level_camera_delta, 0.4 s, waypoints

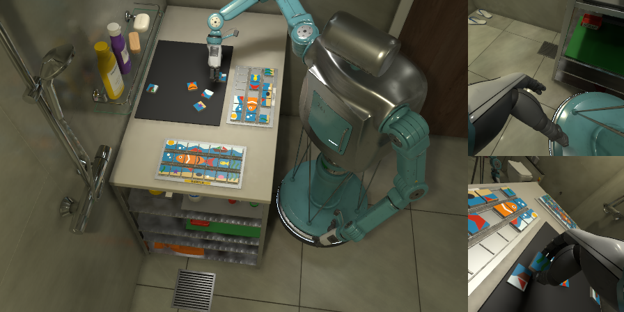R -78 1355 1286, 0 100 0, -14 0 -99, 35, tips 14 21 125, 21 71 126, 4 72 126. L 388 1747 739, 4 75 66, 69 -50 52, 96, tips 15 12 123, 21 -106 124, 4 -106 125. Base. Camera 2219, 0 84 54, 100 0 0

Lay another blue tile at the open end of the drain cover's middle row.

R552500521500446500485t501512498i500492499m500496499 L500500500 B500500500
